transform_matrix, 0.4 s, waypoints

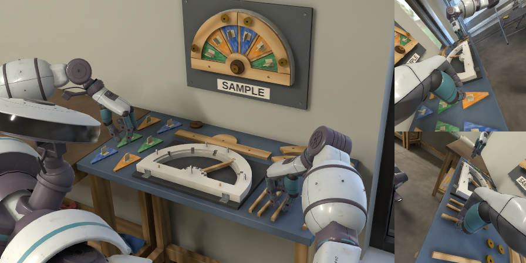R 759 -88 865, -1 2 -100, -23 97 2, 0, tips 21 44 154, 24 69 155, 9 54 81. L 558 433 936, 6 -8 -100, -57 82 -10, 4, tips 21 -41 153, 24 -76 155, 9 -54 93. Camera -110 -924 1755, 51 72 -48, 80 -60 -5
right matrix: -0.974 -0.225 -0.007 0.759 -0.226 0.974 0.023 -0.088 0.001 0.024 -1.000 0.865; gripper: 0.000; thumb: 0.021 0.044 0.154; index: 0.024 0.069 0.155; middle: 0.009 0.054 0.081
left matrix: -0.822 -0.566 0.061 0.558 -0.569 0.819 -0.078 0.433 -0.006 -0.099 -0.995 0.936; gripper: 0.004; thumb: 0.021 -0.041 0.153; index: 0.024 -0.076 0.155; middle: 0.009 -0.054 0.093

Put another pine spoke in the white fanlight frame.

right matrix: -0.997 -0.071 0.003 0.753 -0.071 0.997 0.016 -0.055 -0.004 0.016 -1.000 0.927; thumb: 0.022 0.051 0.152; index: 0.025 0.063 0.153; middle: 0.009 0.056 0.080
left matrix: -0.823 -0.565 0.062 0.558 -0.569 0.819 -0.078 0.433 -0.007 -0.099 -0.995 0.936; thumb: 0.021 -0.040 0.154; index: 0.023 -0.076 0.155
